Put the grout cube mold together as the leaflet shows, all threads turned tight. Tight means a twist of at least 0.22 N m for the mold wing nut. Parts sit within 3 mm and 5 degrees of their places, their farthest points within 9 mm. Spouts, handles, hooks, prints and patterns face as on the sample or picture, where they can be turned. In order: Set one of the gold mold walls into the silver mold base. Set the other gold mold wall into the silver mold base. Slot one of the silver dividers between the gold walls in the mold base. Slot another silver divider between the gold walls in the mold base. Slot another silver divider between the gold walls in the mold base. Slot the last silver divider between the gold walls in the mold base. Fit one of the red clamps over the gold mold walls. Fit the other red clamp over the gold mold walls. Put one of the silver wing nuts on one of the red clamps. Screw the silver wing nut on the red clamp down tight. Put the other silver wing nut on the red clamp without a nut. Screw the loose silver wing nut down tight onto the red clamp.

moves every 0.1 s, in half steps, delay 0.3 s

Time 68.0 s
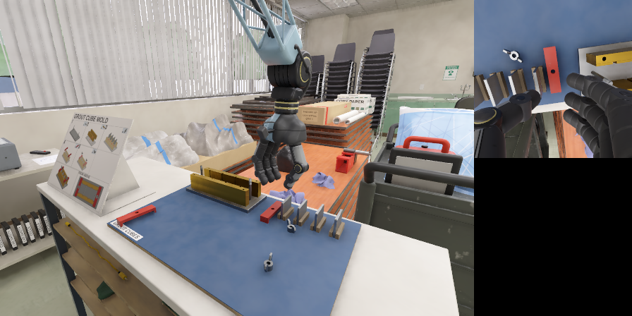C518 R529565398496600500426497567034t500470676i530527678m500527678r470528679e471426328

R500502498
hold
hold
Rt500512500i500492500m500509500r500491500
hold
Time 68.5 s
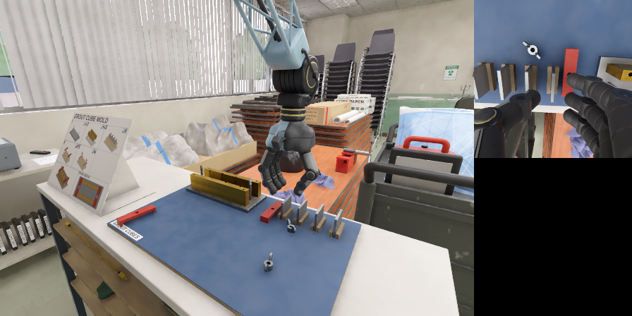C518 R532567395498600501419498558034t500470676i530527678m500527678r470528679e472426327

Rt500510500i500492500m500509500
Ri500496500m500505500
Rm500503500
hold
hold
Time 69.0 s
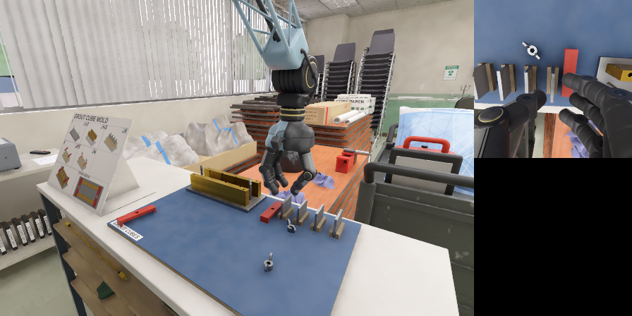C518 R532567395498600501419498559033t500480676i530519678m500536678r470520679e472426327

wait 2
R500504498
R500510498502500500500
R500522498
R500528498
R500534500
R500532500
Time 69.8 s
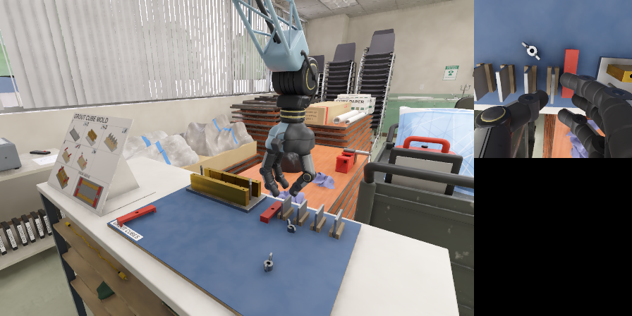C518 R532569395498600502419498559034t500481676i530518678m500538678r470519678e473427327

R498526500
R500516500
R500506500
hold
hold
